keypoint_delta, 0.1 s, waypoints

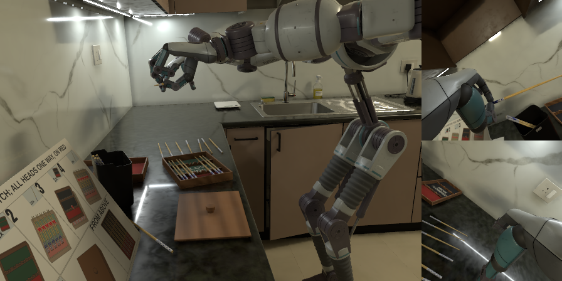R -164 218 1690, 0 100 0, -98 0 -18, 119, tips 21 -14 152, 30 130 154, 6 130 154. L -140 116 962, -59 80 -8, 78 59 19, 0, tips 24 -48 133, 28 -68 136, 9 -55 81. Base. Camera 1284, -1 28 96, 100 4 0

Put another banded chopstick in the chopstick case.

R500500500500501500500501500i500500500m500500500 L520548548542520526538528522t500498499i500503499m500500499 B500500500
